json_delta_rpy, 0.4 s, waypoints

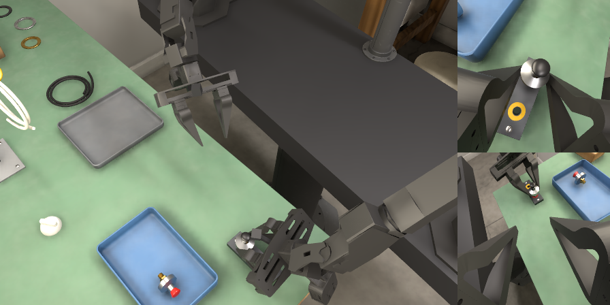R 367 38 148, 17 71 -69, 98 -22 1, 46. L 413 206 32, 19 -66 -73, -95 -30 3, 34. Camera 626 416 706, -37 -47 -80, -79 61 1

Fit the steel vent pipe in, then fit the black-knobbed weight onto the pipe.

{"right": {"position": {"x": 0.0, "y": 0.1, "z": -0.1}, "rotation": {"roll": 0.1, "pitch": 0.0, "yaw": 0.1}}, "left": {"position": {"x": 0.0, "y": -0.1, "z": -7.5}, "rotation": {"roll": -0.1, "pitch": -0.3, "yaw": -0.3}, "grip": 0.36}}
